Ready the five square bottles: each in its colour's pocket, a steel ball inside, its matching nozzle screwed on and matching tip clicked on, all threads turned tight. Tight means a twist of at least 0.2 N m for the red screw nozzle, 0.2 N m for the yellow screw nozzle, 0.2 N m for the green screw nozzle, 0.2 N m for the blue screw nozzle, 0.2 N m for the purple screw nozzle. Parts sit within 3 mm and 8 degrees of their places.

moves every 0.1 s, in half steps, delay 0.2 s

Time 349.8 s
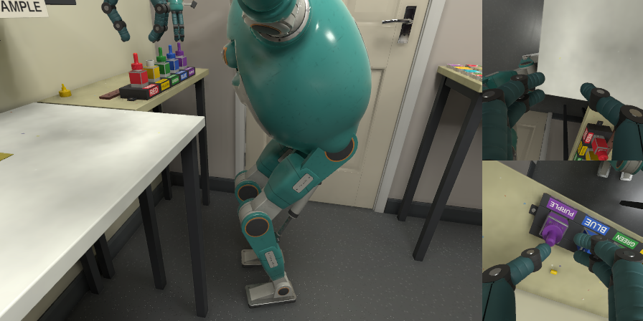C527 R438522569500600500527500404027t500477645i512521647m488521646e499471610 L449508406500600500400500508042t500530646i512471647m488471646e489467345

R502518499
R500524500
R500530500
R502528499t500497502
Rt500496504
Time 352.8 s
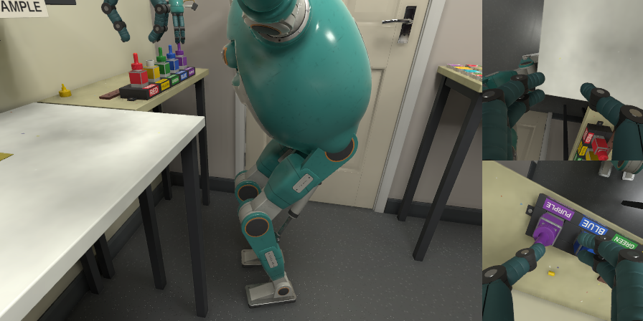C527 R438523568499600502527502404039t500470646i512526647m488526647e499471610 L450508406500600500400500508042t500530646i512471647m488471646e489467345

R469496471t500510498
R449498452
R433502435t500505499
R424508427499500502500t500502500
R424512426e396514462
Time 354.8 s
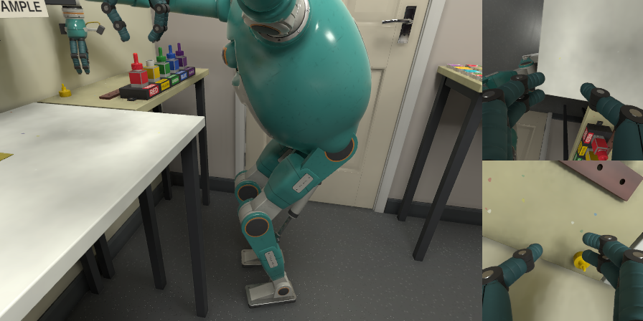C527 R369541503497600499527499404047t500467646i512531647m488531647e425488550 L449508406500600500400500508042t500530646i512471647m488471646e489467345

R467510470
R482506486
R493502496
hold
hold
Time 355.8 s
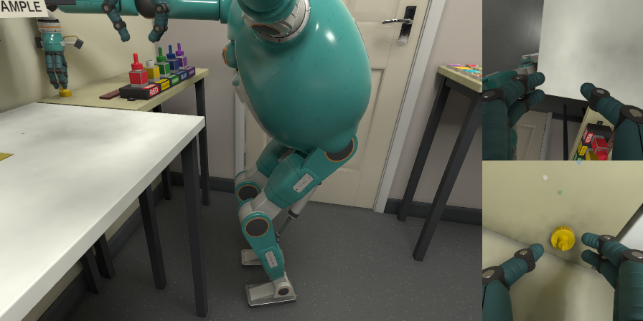C527 R355552490495600498527500404043t500470646i512529647m488530647e424494526 L449508406500600500400500508042t500530646i512471647m488471646e489467345

Rt500505500i500495500m500495500
Rt500505500i500495500m500495500
Rt500505500i500495500m500495500
Rt500501500i500498500m500499500
Rt500506498i500496499m500496499
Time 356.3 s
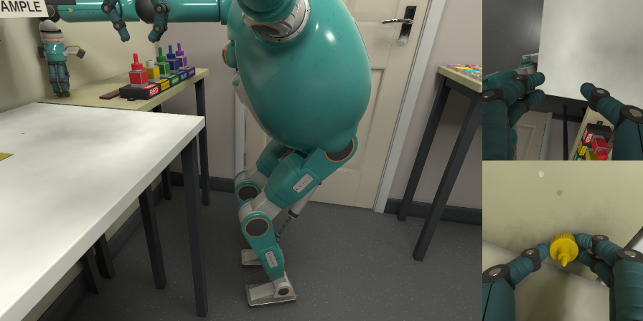C527 R355557490495600498527500404028t500477646i512522647m488522647e424497526 L449508406500600500400500508042t500530646i512471647m488471646e489467345

R500494500t500512495i500492497m500492497
R500488500t500516494i500488496m500489496
R500480500i500488496
R502478499i500488496m500488497
R500484500
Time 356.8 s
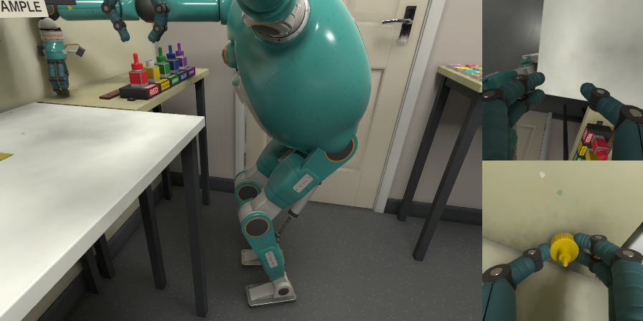C527 R355556490495600498527500404025t500479645i512521647m488521646e424496526 L449508406500600500400500508042t500530646i512471647m488471646e489467345

hold
hold
hold
R506498500500486500500
R514494505502468499500
R524490510502444501500
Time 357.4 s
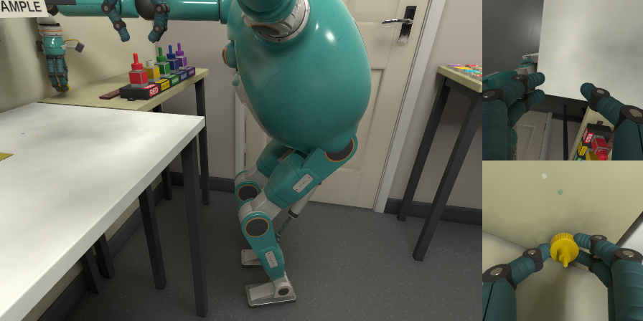C527 R355553490495600498527499404025t500479645i512521647m488521647e424494526 L449508406500600500400500508042t500530646i512471647m488471646e489467345

R532486512502420501500
R539484514504406499500
R542484516506402498500
R542484516504400499500
R541482514504398499500
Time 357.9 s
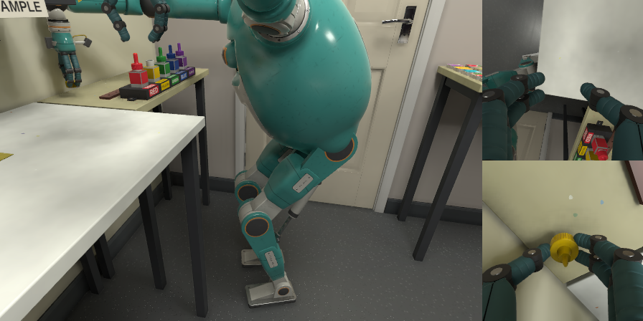C527 R362550492495600498577502436025t500479645i512521647m488521647e424492539 L449508406500600500400500508042t500530646i512471647m488471646e489467345

R541482514504398499500
R542482516504398499500
R542482516504400499500e511482539
R541482514502400499500
R541482514502398499500
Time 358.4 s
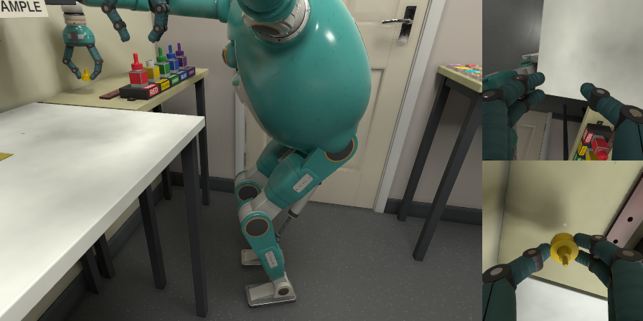C527 R374545496496600499596504527025t500479645i512521647m488521647e426490552 L449508406500600500400500508042t500530646i512471647m488471646e489467345

R542484516504398499500
R541482514504398499500
R541482514504398499500
R542482516504398499500
R542482516502400499500
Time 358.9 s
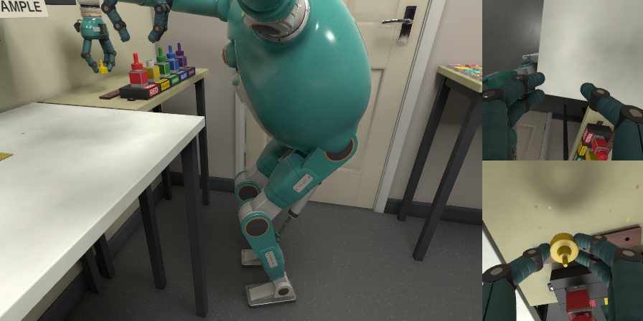C527 R384540500497600499542502591025t500479645i512521647m488521647e429487562 L449508406500600500400500508042t500530646i512471647m488471646e489467345

R541484514501400498500
R541484514503398497500
R542484516504398499500e516486527
R542482516502398499500
R541480514501398498500
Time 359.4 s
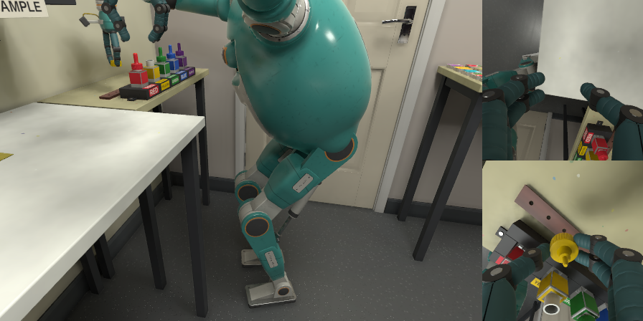C527 R396535503498600499449500586025t500479645i512521647m488521647e433486569 L449508406500600500400500508042t500530646i512471647m488471646e489467345

R541484514501398498500
R541486514501398498500
R540488516502398499500
R542492516502398499500
R542498516501400498500e514500519
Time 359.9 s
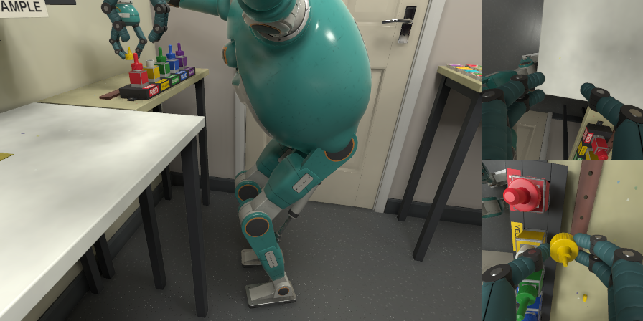C527 R409530508499600499400499496025t500479645i512521647m488521647e437484576 L449508406500600500400500508042t500530646i512471647m488471646e489467345

R539500512501404498500m500488495e514496519
R534500511501412498500
R527498509501434498500
R516500506499460498500
R507500502500480500500
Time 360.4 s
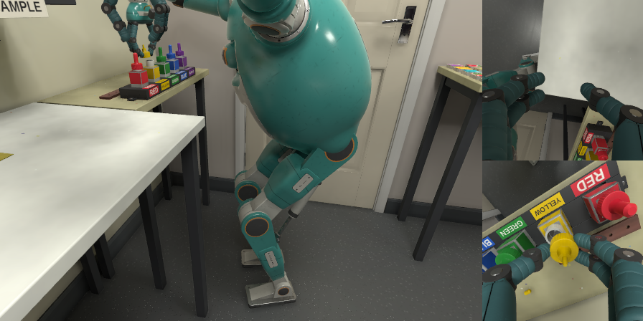C527 R419529511499600500436499423025t500479645i512520647m488521646e441484582 L449508406500600500400500508042t500530646i512471647m488471646e489467345

hold
hold
hold
R500508500499490498500
R499514498499482498500
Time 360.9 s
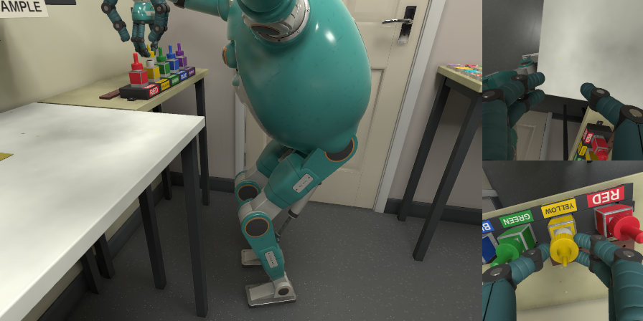C527 R422529512500600500460500409025t500479645i512520647m488521646e441484583 L449508406500600500400500508042t500530646i512471647m488471646e489467345

R499520498500488500500
R500522500
R500518500
R501516502500508500500
R501516502500546500500
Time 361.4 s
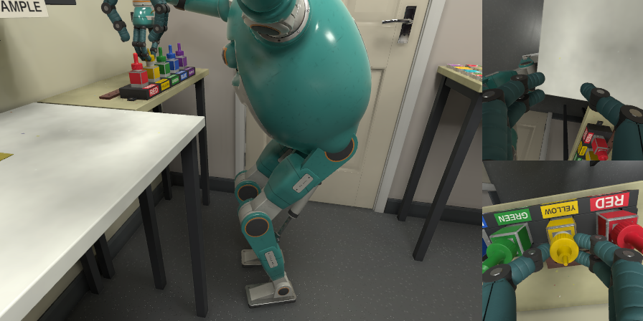C527 R422533512500600500467500405024t500479645i512521647m488521646e441486583 L449508406500600500400500508042t500530646i512471647m488471646e489467345

R501516502500590500500e502494501
R502512499500610500500e502490501
R502502499500612500500e503490503
R502502499500612500500
R502502499500614500500
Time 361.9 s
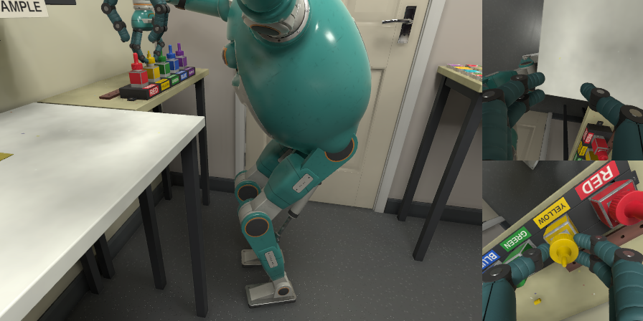C527 R422535512500600500429500429025t500479645i512520646m488521645e442485583 L449508406500600500400500508042t500530646i512471647m488471646e489467345

R501502498500614500500
R501502498500614500500e500490500
R501502498500612500500
R501504498500612500500
R499502498500612500500e502490499
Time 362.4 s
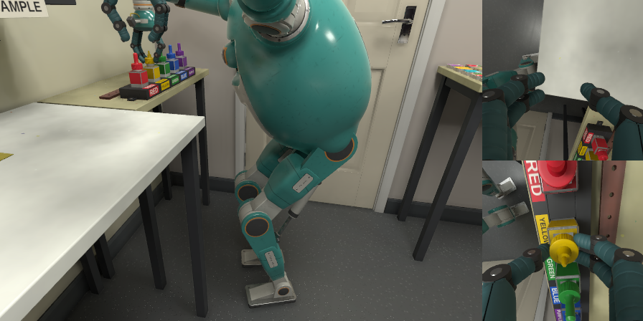C527 R422535512500600500407500537025t500479645i512520646m488521645e442484583 L449508406500600500400500508042t500530646i512471647m488471646e489467345

R499502498500614500500
R499504498500614500500
R499502498500612500500
R499502498501612502500e502490499
R499502498501612502500
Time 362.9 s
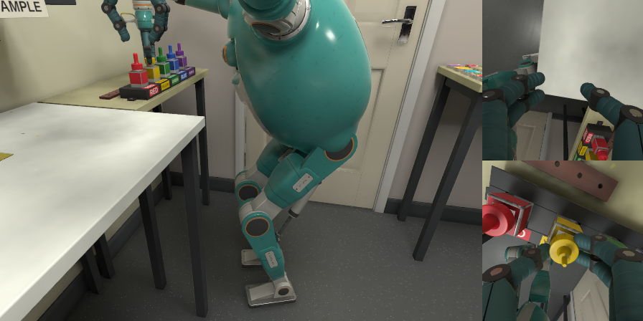C527 R422535511500600500478500598025t500479645i512520646m488521645e442482583 L449508406500600500400500508042t500530646i512471647m488471646e489466345

R499502498498612501500
R498502499498612501500e504486501
R498504501500612500500
R498502501500612500500
R498502501498612501500
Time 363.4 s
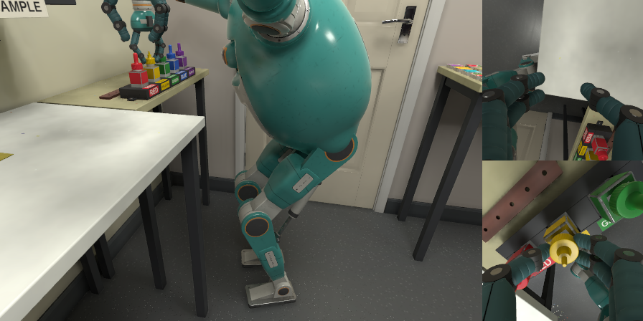C527 R422535511500600500581500558025t500479645i512520646m488521645e443479582 L449508406500600500400500508042t500530646i512471647m488471646e489467345

R498502501499612502500
R501502502501612502500e504486499
R501502502500614500500
R500502500500614500500
R501502502501612502500
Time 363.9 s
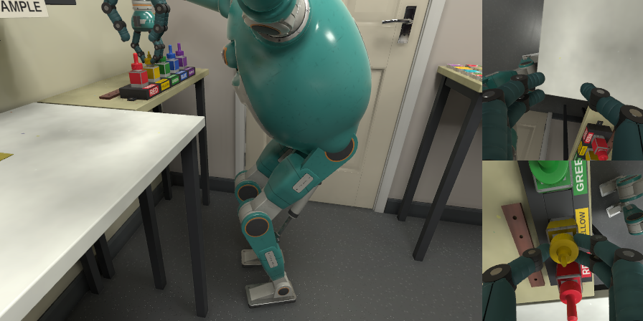C527 R422535512500600500591500458025t500479645i512520646m488521645e443476583 L449508406500600500400500508042t500530646i512471647m488471646e489467345

R501502502501612502500
R501502502500606500500e504488499
R501502502500566500500
R500502500
Rm500489497
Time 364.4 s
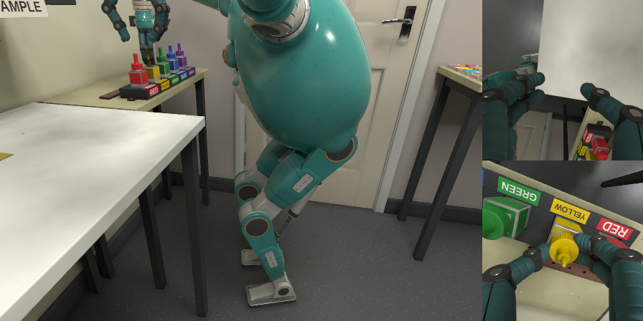C527 R422535512500600500518500402025t500479645i512520646m488520645e444474583 L449508406500600500400500508042t500530646i512471647m488471646e489467345

R498502501500500500500
Rt500511496i500491497m500492498
Rt500504499i500497499m500497499
R500502500500498500500t500499500i500501500m500501500
Rt500498500i500502500m500502500
Rt500497500i500503500m500503500
Rt500497500i500504500m500504500
R500500500500492500500t500497500
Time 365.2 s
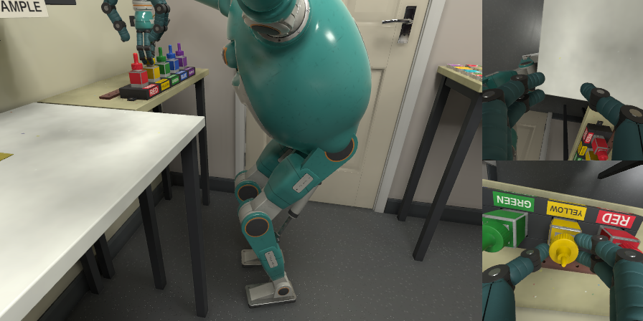C527 R422535512500600499498499400029t500476645i512522646m488522646e444474583 L449508406500600500400500508042t500530646i512471647m488471646e489467345

R500500500500454500500t500497500i500503500
R498500501500412500500
R498500499500392500500m500501501
R499498498500388500500m500501501
R499498498500388500500i500501500e497504497
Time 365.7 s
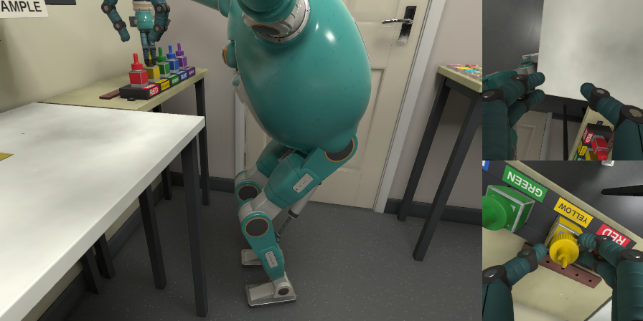C527 R422535512500600500542499409037t500472645i512526646m488526646e444475583 L449508406500600500400500508042t500530646i512471647m488471646e489467345

R499500498500388500500m500501500
R499500498500390500500
R502500499500388500500e498508499
R502498499502388499500
R500498500502390499500
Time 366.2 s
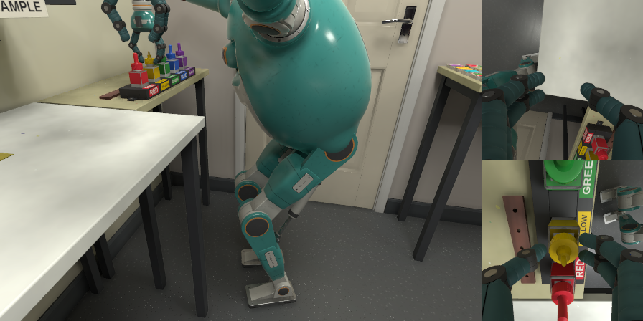C527 R421535512500600500600500492038t500472645i512527646m488527646e443478583 L449508406500600500400500508042t500530646i512471647m488471646e489467345

R499500498499388498500e498506499
R501500498499388498500
R502500499500388500500
R502500499500388500500e498508501
R500500500500388500500
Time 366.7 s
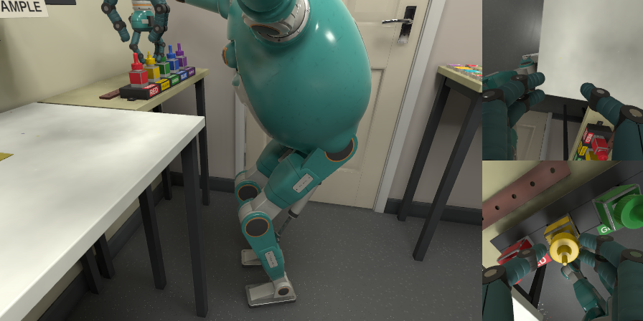C527 R422535511500600500564500577038t500472645i512527646m488527646e442480583 L449508406500600500400500508042t500530646i512471647m488471646e489467345

R500500500500390500500
R502500499499390498500e499502498
R502500501499388498500
R501498502500388500500
R501498502500388500500
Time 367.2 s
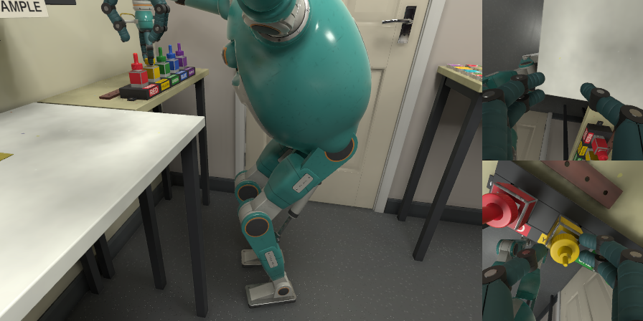C527 R422535511500600500455500589038t500472645i512527646m488527646e442482583 L449508406500600500400500508042t500530646i512471647m488471646e489467345

R500500500500388500500
R500500500500388500500e498502501
R501500502502388499500
R501500502500390500500
R501500502499390498500
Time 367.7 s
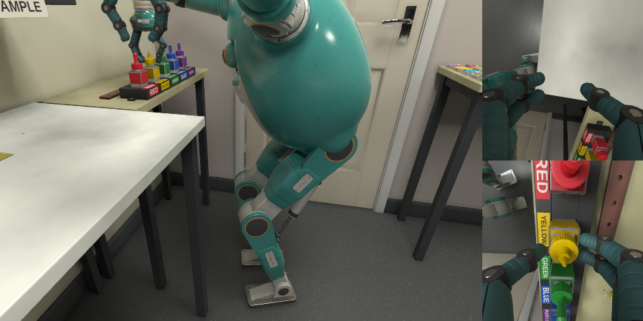C527 R422535511500600500401500514038t500472645i512527646m488527646e442484583 L449508406500600500400500508042t500530646i512471647m488471646e489467345

R498498501500388500500
R498500501500388500500e499502498
R500500500502396499500
R500500500502436499500
R500502500500478500500
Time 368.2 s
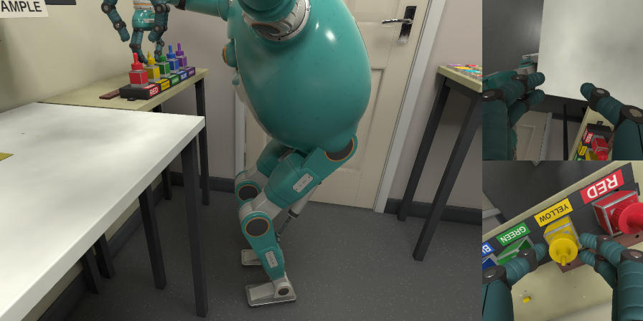C527 R422534512500600499439499421038t500472645i512527646m488527646e442486583 L449508406500600500400500508042t500530646i512471647m488471646e489467345

R498500501500496500500
hold
hold
R502498499t500504500i500497500m500496500
Rt500505500i500496500m500495500
R502500499
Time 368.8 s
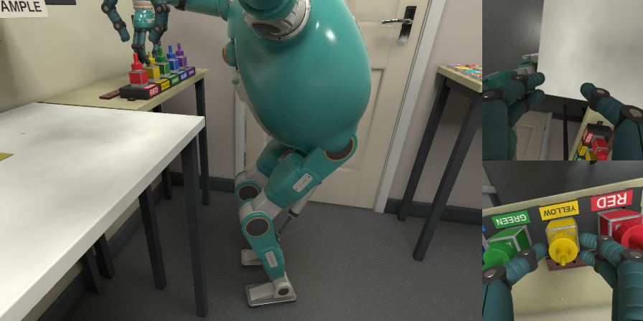C527 R422535512500600500464500407038t500472645i512527646m488527646e441487583 L449508406500600500400500508042t500530646i512471647m488471646e489466345

Rt500505500i500496500m500495500
Rt500505500i500496500m500495500
R500500500500508500500t500499500i500496500m500501500
R500500500500548500500t500499500i500496501m500501500
R502502499498590501500t500508497i500497499m500494498
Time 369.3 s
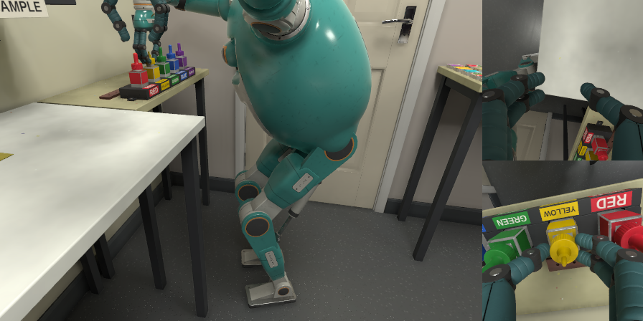C527 R422534512500600500464500407028t500478646i512522646m488522647e441487583 L449508406500600500400500508042t500530646i512471647m488471646e489466345

R502502499498608501500t500523491i500488495m500483494
R500500500500612500500t500527489i500485494m500479493e502486501
R500500500500612500500t500524490m500478493
R499500498500612500500m500478492
R499500498500612500500t500522490m500477492
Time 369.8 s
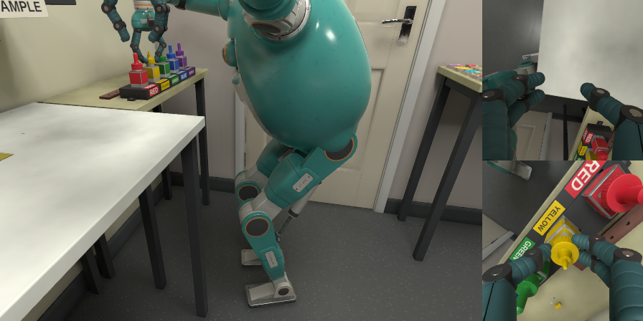C527 R423535512500600500414500449024t500480645i512518646m488523646e442485583 L449508406500600500400500508042t500530646i512471647m488471646e489466345

R502500499500612500500t500524489i500484494m500476491e500490500
R502500499500612500500t500522490i500486495m500477492
R500500500500612500500
R499502498500612500500t500523489i500484494m500476491e501490498
R499502498500612500500t500522490i500486495m500477492
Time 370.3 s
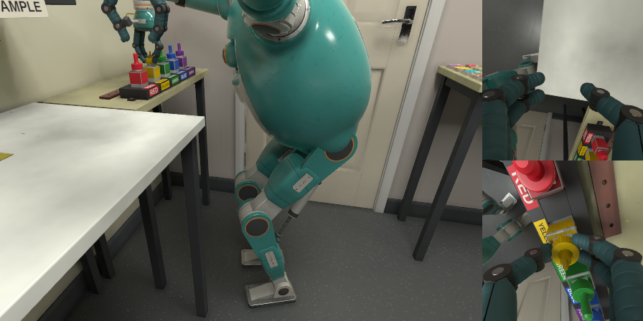C527 R423535511500600500419500559023t500481645i512518645m488523647e442483583 L449508406500600500400500508042t500530646i512471647m488471646e489467345

R500502500500612500500t500525488i500483493m500474490
R500502500500612500500t500524489i500484494m500475491e502492501
R500502500500612500500t500525488i500483494m500475490
R498502501500612500500t500528486i500481493m500472489
R498502501501612502500t500527486i500482493m500473489e505486503
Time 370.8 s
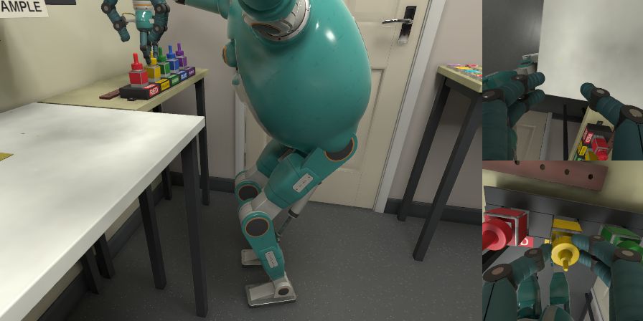C527 R422535511500600500502500600023t500481645i512518645m488523647e442481583 L449508406500600500400500508042t500530646i512471647m488471646e489466345

R501502502501612502500t500528486i500481493m500472489 Le502498501
R501502502500612500500t500530484i500479491m500470487
R500502500498612501500m500469487
R500502500500612500500t500527486i500481492m500472488
R500502500500612500500t500530484i500479491m500469487
